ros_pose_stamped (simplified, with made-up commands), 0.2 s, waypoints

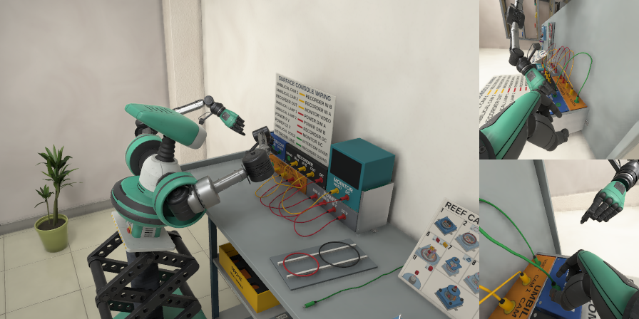R 660 111 134, 71 -1 -71, -1 100 -2, 14, tips 15 27 124, 15 67 125, 7 44 73, -10 41 64, -21 39 58. L 596 310 173, 73 -8 -68, 11 99 0, 13, tips 15 -27 124, 15 -67 125, 6 -43 74, -10 -41 66, -21 -39 59. Base. Camera -301 -1409 948, 41 80 -43, 89 -46 0
right_pose: {position: {x: 0.6601, y: 0.1106, z: 0.1343}, orientation: {x: -0.008, y: 0.924, z: -0.007, w: 0.383}}
right_gripper: {position: 0.0137}
right_thumb: {thumb_x: 0.0150, thumb_y: 0.0269, thumb_z: 0.1242}
right_index: {index_x: 0.0151, index_y: 0.0669, index_z: 0.1254}
right_middle: {middle_x: 0.0066, middle_y: 0.0443, middle_z: 0.0727}
right_ring: {ring_x: -0.0103, ring_y: 0.0409, ring_z: 0.0636}
right_little: {little_x: -0.0213, little_y: 0.0389, little_z: 0.0581}
left_pose: {position: {x: 0.5963, y: 0.3101, z: 0.1730}, orientation: {x: 0.051, y: 0.915, z: -0.023, w: 0.399}}
left_gripper: {position: 0.0130}
left_thumb: {thumb_x: 0.0152, thumb_y: -0.0272, thumb_z: 0.1241}
left_index: {index_x: 0.0151, index_y: -0.0669, index_z: 0.1253}
left_middle: {middle_x: 0.0064, middle_y: -0.0435, middle_z: 0.0742}
left_ring: {ring_x: -0.0095, ring_y: -0.0405, ring_z: 0.0656}
left_little: {little_x: -0.0213, little_y: -0.0393, little_z: 0.0593}
base: {forward: 0.0000, left: 0.0000, turn_left: 0.000}

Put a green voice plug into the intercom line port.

right_pose: {position: {x: 0.6428, y: 0.1104, z: 0.1559}, orientation: {x: 0.014, y: 0.923, z: -0.013, w: 0.385}}
right_gripper: {position: 0.0133}
right_thumb: {thumb_x: 0.0152, thumb_y: 0.0275, thumb_z: 0.1242}
right_index: {index_x: 0.0152, index_y: 0.0661, index_z: 0.1254}
right_middle: {middle_x: 0.0066, middle_y: 0.0443, middle_z: 0.0740}
right_ring: {ring_x: -0.0103, ring_y: 0.0409, ring_z: 0.0655}
right_little: {little_x: -0.0211, little_y: 0.0386, little_z: 0.0595}
left_pose: {position: {x: 0.5971, y: 0.2962, z: 0.1735}, orientation: {x: 0.047, y: 0.916, z: -0.021, w: 0.399}}
left_gripper: {position: 0.0132}
left_thumb: {thumb_x: 0.0146, thumb_y: -0.0267, thumb_z: 0.1246}
left_index: {index_x: 0.0154, index_y: -0.0673, index_z: 0.1253}
left_middle: {middle_x: 0.0064, middle_y: -0.0436, middle_z: 0.0744}
left_ring: {ring_x: -0.0095, ring_y: -0.0405, ring_z: 0.0657}
left_little: {little_x: -0.0208, little_y: -0.0396, little_z: 0.0585}
base: {forward: -0.0003, left: 0.0001, turn_left: 0.000}
